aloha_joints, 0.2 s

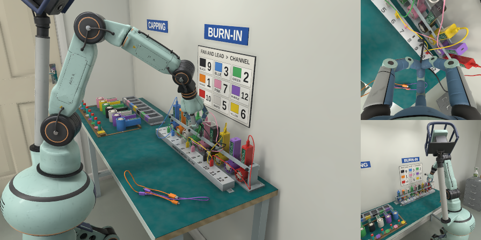R joints 26 8 106 30 46 25, 467 -143 228, 34 15 -93, 36 -93 -2, 0, tips 0 -6 133, 7 4 134, -6 4 133. Torso joints 208. Base. Camera -134 -1077 683, 45 81 -37, 87 -49 -1
[0.446, 0.133, 1.856, 0.520, 0.795, 0.440, 0.00, 0.000, -0.006, 0.133, 0.007, 0.004, 0.134, -0.006, 0.004, 0.133, 0.208, 0.000, 0.000, 0.000]

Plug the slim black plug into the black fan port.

[0.454, 0.085, 1.932, 0.556, 0.818, 0.284, 0.00, 0.000, 0.000, 0.128, -0.003, -0.002, 0.126, 0.002, -0.001, 0.126, 0.208, 0.000, 0.000, 0.000]
